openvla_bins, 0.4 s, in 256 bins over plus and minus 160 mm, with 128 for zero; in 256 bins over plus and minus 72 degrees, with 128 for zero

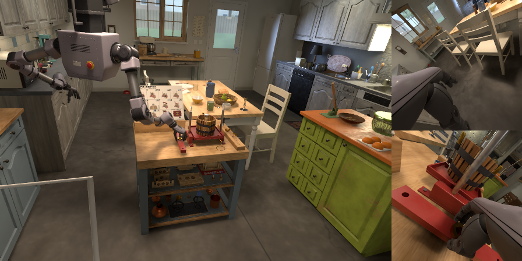R -124 70 1828, -7 90 43, 97 -3 23, 33, tips 14 22 124, 23 70 125, 5 70 126, -11 40 60, -27 38 55. L -1033 -260 1981, -7 90 43, -26 40 -88, 96, tips 15 12 123, 26 -105 124, 5 -106 125, -16 -106 122, -40 -102 103. Base. Camera 1653, 7 -90 -43

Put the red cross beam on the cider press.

154 74 92 116 118 119 49 128 128 128 128 128 128 128 128 128 128 129 126 128 129 126 128 128 128 128 128 128 255 128 128 128 128 128 128 128 128 128 128 128 128 128 128 128 128 128 128
